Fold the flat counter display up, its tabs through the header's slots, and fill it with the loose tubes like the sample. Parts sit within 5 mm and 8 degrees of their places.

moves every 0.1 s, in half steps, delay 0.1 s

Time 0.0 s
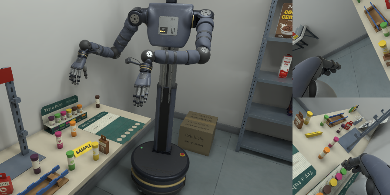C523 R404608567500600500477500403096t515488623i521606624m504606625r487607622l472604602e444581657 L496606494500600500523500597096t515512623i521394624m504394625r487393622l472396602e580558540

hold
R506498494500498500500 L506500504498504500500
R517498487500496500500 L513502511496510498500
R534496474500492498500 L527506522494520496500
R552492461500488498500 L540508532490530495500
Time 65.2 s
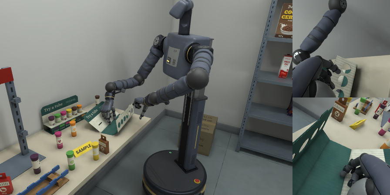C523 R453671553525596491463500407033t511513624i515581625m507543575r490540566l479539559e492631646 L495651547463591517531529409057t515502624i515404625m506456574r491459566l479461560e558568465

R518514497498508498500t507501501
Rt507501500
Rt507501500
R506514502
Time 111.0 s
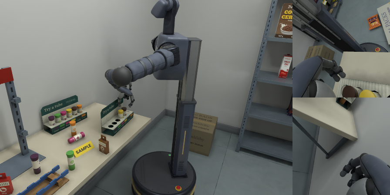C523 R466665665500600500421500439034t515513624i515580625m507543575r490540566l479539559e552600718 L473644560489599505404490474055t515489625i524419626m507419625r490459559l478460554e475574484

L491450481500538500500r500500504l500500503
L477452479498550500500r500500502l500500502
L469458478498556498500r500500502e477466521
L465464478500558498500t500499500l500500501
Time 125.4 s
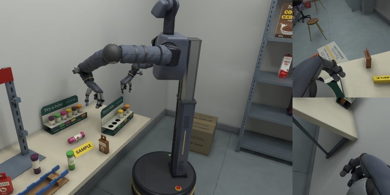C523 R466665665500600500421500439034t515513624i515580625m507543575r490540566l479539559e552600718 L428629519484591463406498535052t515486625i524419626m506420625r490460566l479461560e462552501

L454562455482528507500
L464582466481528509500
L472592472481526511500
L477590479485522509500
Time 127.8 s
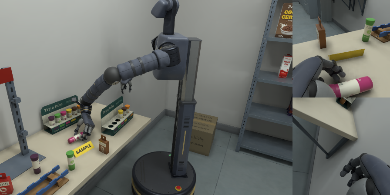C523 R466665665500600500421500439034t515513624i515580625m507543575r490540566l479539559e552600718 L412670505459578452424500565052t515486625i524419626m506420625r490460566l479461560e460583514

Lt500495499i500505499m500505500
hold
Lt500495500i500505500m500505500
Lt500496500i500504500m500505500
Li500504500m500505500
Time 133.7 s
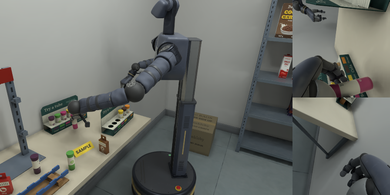C523 R466665665500600500421500439034t515513624i515580625m507543575r490540566l479539559e552600718 L401652522435568533456501410023t516473624i524435625m507436625r490458556l478458551e491590475

L498518500
L500510500500498502500
hold
hold
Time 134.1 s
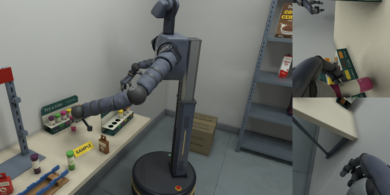C523 R466665665500600500421500439034t515513624i515580625m507543575r490540566l479539559e552600718 L400656522430564530461500408023t516473624i524435625m507436625r490458556l478458551e493593476

hold
L500502502
L500506502
L500512500
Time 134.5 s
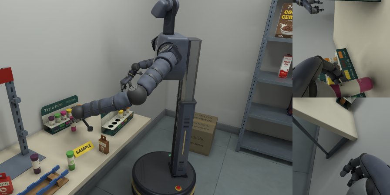C523 R466665665500600500421500439034t515513624i515580625m507543575r490540566l479539559e552600718 L400656522429564530461500408023t516473624i524435625m507436625r490458556l478458551e493593476

L500514500
L500512502498500500500
L500508502
hold
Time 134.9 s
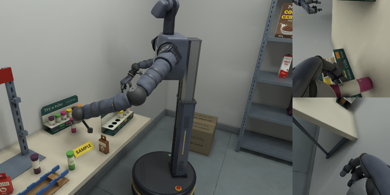C523 R466665665500600500421500439034t515513624i515580625m507543575r490540566l479539559e552600718 L400659522429564529461500408023t515473624i524435625m507436625r490458556l478458551e493594477

hold
Lt502486497m499509497r500499500
hold
Lt502489498i499505499m499506498
Lt501496499i500501500m500502499
L500500500t500501500i500499500m501499500r500501500
Lt500502500i500498500m501498500
L500496498t500503500i500496500m500497500
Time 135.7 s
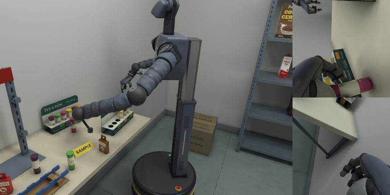C523 R466665665500600500421500439034t515513624i515580625m507543575r490540566l479539559e552600718 L400659522430565529461499408026t515475624i524434625m507435626r490458556l478458551e493594477

L500490498t500504500i500495500m500496500
L500482500t500511500i500488500m500486500r500502503l500500503
L500476502498500496500t500513500i500485500m500483500r500502506l500501503
L498470502494498492500l501502506
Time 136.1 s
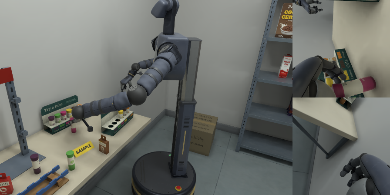C523 R466665665500600500421500439034t515513624i515580625m507543575r490540566l479539559e552600718 L400656522430565529461499408043t515483624i524424625m507425626r490459558l478459553e493593476

L498468502489498483500l500501503e482458493
L498472504485496477500r500500502l500500503
L496474504482496473500r500500502l500500502
L496478504480496471500r500500502
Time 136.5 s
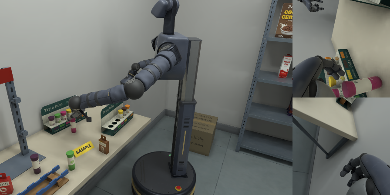C523 R466665665500600500421500439034t515513624i515580625m507543575r490540566l479539559e552600718 L400651522439576521463496407060t515490624i524416625m507415626r490460563l478460557e490585474

L494476504480494471500r500500502
L494478504482494471500r500500502l500500501
L494478504482494469500
L494478504480494469500
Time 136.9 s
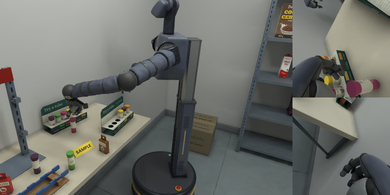C523 R466665665500600500421500439034t515513624i515580625m507543575r490540566l479539559e552600718 L399646522457590506465490407060t515491624i524416625m507415626r490460565l478460559e482577478

L494480504480494471500l501501501
L496486504482494473500
L496494504485496477500
L498502504489496483500
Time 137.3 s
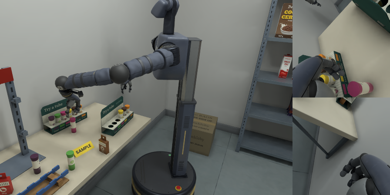C523 R466665665500600500421500439034t515513624i515580625m507543575r490540566l479539559e552600718 L399643522477597491467484407060t515491624i524416625m507415626r490460566l479461560e472572487

L498508502494498492500
L498510500498500496500
L502508500
hold
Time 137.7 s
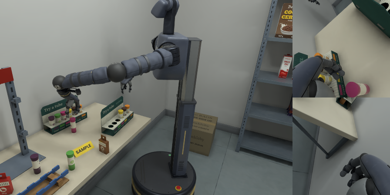C523 R466665665500600500421500439034t515513624i515580625m507543575r490540566l479539559e552600718 L399644523484598487466483407060t515491624i524416625m507415626r490460566l479461560e468572492

hold
hold
L500508498t500495500i500505500m500505500
L500516496498500500500
L500524496t500495500i500505500m500505500
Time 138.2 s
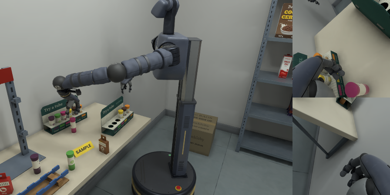C523 R466665665500600500421500439034t515513624i515580625m507543575r490540566l479539559e552600718 L399645523484598487466483407058t515490624i524417625m507416626r490460566l479461560e468572493

L500530498t500496500i500505500m500505500
L502526500t500496500i500505500m500505500
L500518500t500496500i500505500m500506500
L500510500500498502500t500496500i500505500m500506500
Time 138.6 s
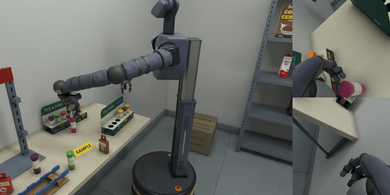C523 R466665665500600500421500439034t515513624i515580625m507543575r490540566l479539559e552600718 L399651522484598487466482408045t515484624i524424625m506424626r490460566l479461560e468575494

Lt500496500i500504500m500506500
L500500498500500500500t500496500i500504500m500506500
Lt500496500i500504500m500506500
Lt500496500i500504500m500506500
